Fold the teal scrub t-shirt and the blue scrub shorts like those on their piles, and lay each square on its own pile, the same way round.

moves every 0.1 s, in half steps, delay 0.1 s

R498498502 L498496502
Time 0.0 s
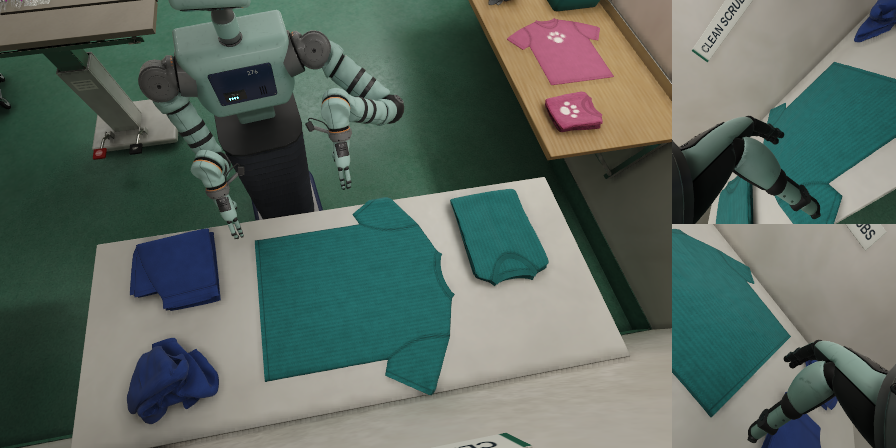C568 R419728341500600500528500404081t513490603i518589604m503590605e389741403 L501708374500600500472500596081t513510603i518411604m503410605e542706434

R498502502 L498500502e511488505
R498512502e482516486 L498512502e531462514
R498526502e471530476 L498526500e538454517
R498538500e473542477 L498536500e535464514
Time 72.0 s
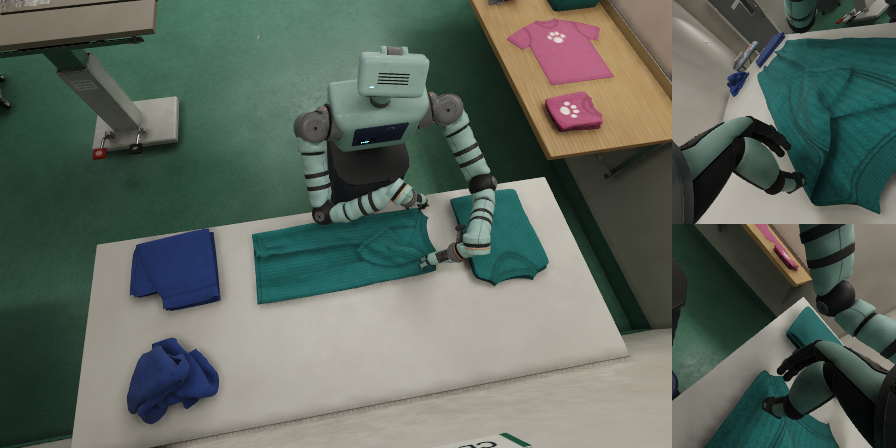C568 R572773375500600500599500517034t512516604i518562606m503562605e486764366 L581773320500600500597500526034t513484605i518438605m504437605e630751388

R502518502 L500516502500502500500
R500520502 L500518502500502500500
R500520502 L500518502500502500500
R500520502e494504503 L500518502500502500500
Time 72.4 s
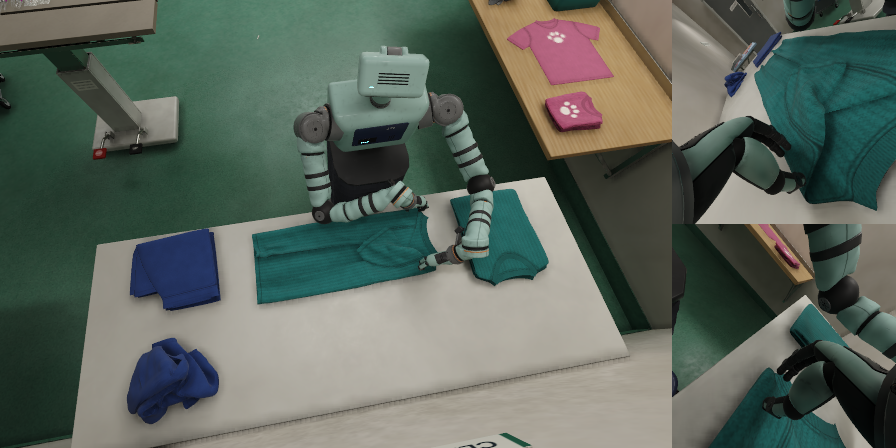C568 R573777375500600500598500517034t512516604i518562606m503562605e486766368 L581777320500600500597500524034t513484605i518438605m504437605e629752388

R500520502500498500500e490498499 L500520502
R498518500e490498499 L498520502
R498518500 L498518502
R498516502 L498514502
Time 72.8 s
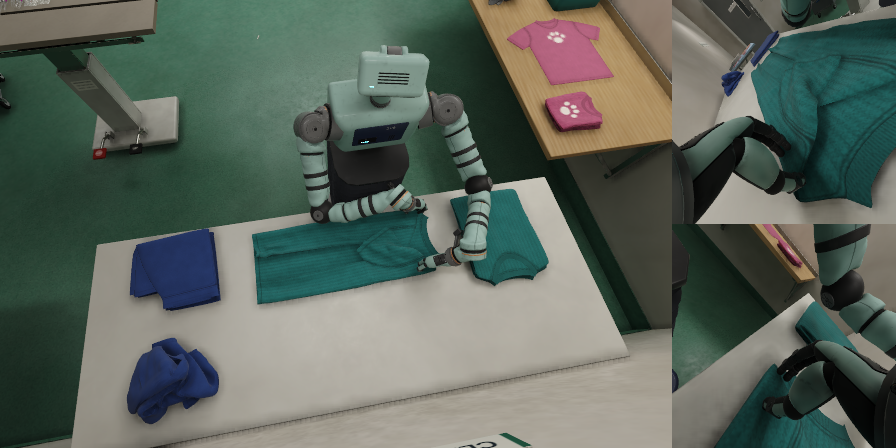C568 R573782375500600500598500518034t512516604i518562606m503562605e484767368 L581782320500600500597500523034t513484605i518438605m504437605e628754389

R498510502 L498510502
R498508502 L500508502
L500504502
L500504502
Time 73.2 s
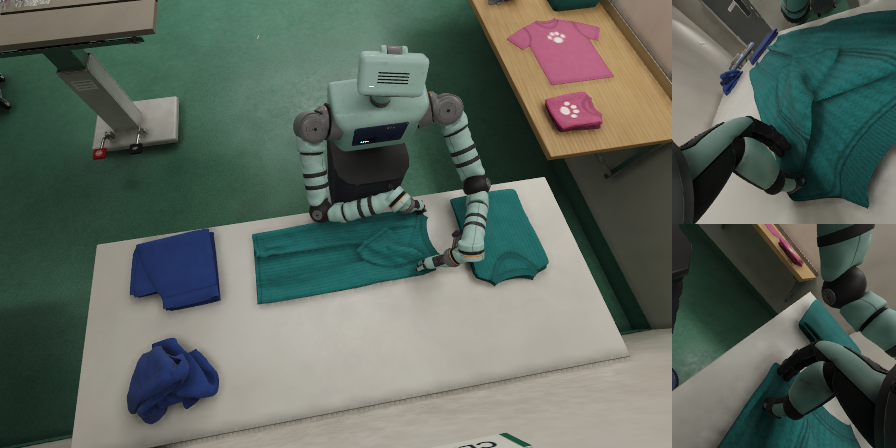C568 R573784375500600500598500518033t512516604i517562605m503562605e483768369 L581785320499600500597501524033t513484605i518438605m504438605e627756390

R500506500t501500500i501502500
Li500499501m500499501
Rt501503500i500498500m500497500 L500502502500502498500t500496500i500501501m500502501
Rt501505500i500496500m500495500 Lt500494500i500504501m500504501
R496506502m500495500 L498504502t500494500i500505500m500504500
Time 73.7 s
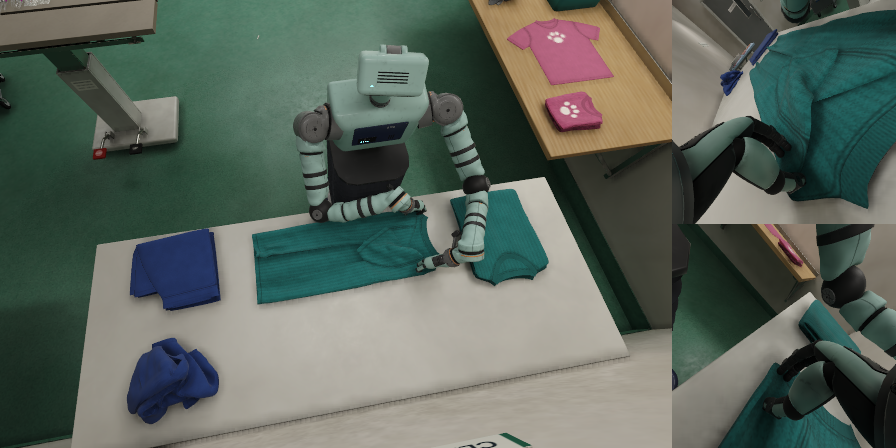C568 R573784375500600501598500518033t512516604i518561605m503562605e483768369 L581785320499600499597501523032t513483605i518439605m503438605e627756390

Rt500505500i500496500m500495500 Lt500494500i500507500m500505500
R496506500m500495500 L500504502t500495500i500507500m500505500
R496506500t501504500i500497501m500495500 L500504502t500495500i500506500
R496506500t501505500i500497501m500495500 Lt500495499i500507499m500505500
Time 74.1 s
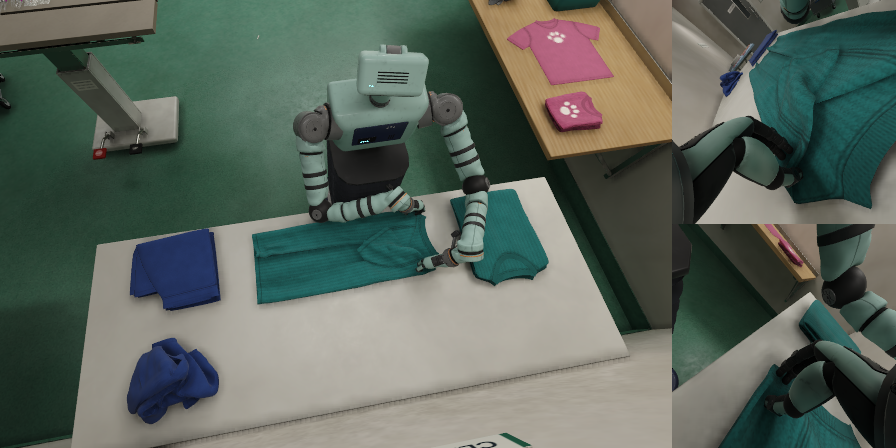C568 R572784375500600501598500518024t512519604i518558605m503555605e483768369 L580785320499600499597501523018t513476605i518445606m503444605e627756389

R496506500i500496500m500494500 L500504500t500495499i500508499m500505500
R496506500t501505500i500494500m500494500 Lt500495499m500505500
R494506499t500505500i500494500m500494500 L500504500t500496500i500506500m500504500
Rt500506500i500494500m500493499 Li500501499m500504500
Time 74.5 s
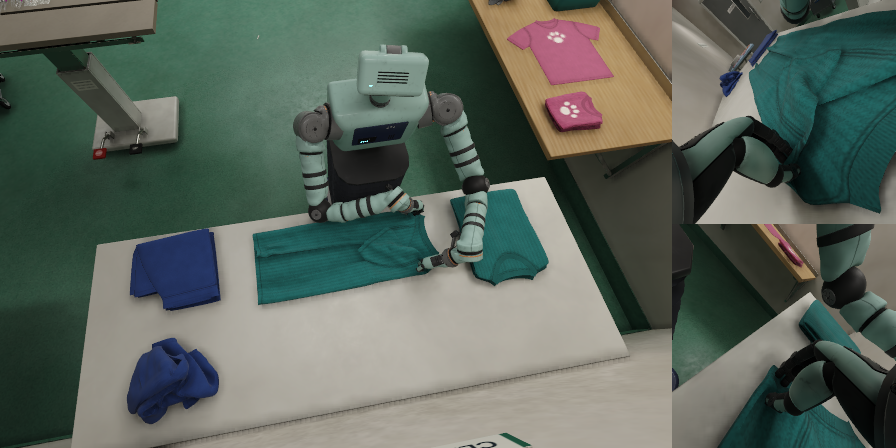C568 R572784375501600501598499518018t512522605i517554606m503551606e482768369 L580785320499600500597501523008t513471604i518451606m504450605e626756389

R496506500t500506500i500493500m500493499 L500504502t500496500m500505500
R496508500t501507500i500493500m500493499 Lt500495500m500505500
R494508499t501508499i500492499m500493499 L500504500t500494500m500505500
Rt501511497i500492497m500495498 L500504500t500493500i500499501m500499500
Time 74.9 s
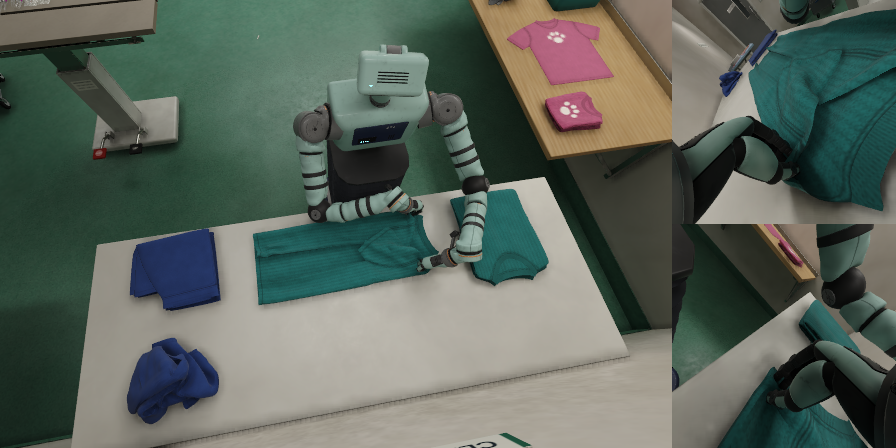C568 R571784375501600501598499518011t512524606i517550607m503546606e482768369 L579785320499600500597501523005t513470605i518451605m503453605e626756389

Rt503527489i499482492m501489494 Lt500495499m500501500
Rt506538479i498476486m501485491 Lt501480492i499510496m500507497
Rt506540476i498476486m501484491 Lt504466482i499520491m501513494
Rm501484491 Lt506459473i499526486m501516492
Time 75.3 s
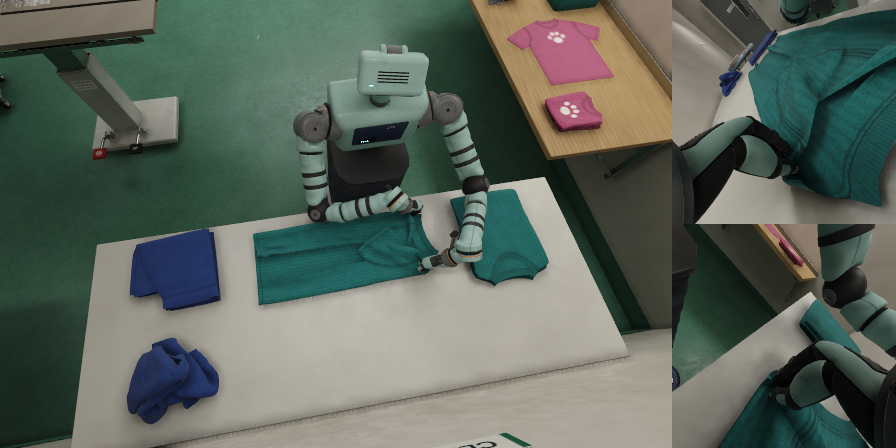C568 R571784375500600500598500518001t512529604i517542604m504544606e481768369 L579785320500600500597500523002t513467605i517452605m503454605e626756389

L500504502
Rt506539476
hold
Ri498477485
R498504500m502484491 L500502500
R494500499t506540476 L496498500
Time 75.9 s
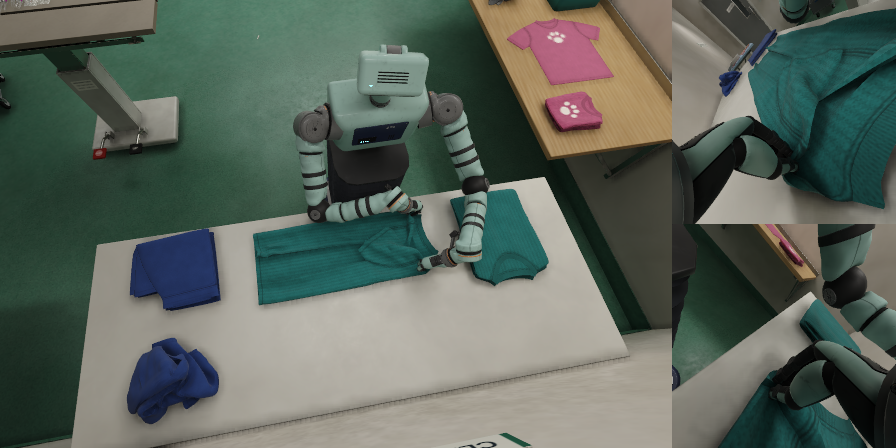C568 R571784375500600500598500518001t512529604i517542604m503544606e481768369 L579785320500600500597500523000t513467605i517453605m504456605e626756389

R492494499500500498500 L492492499500500496500
R488486499500500496500i498476486m502483491 L488484501501500494500
R482478500501500494500 L484476500501500494500
R478472499501500494500m502483490 L480470500
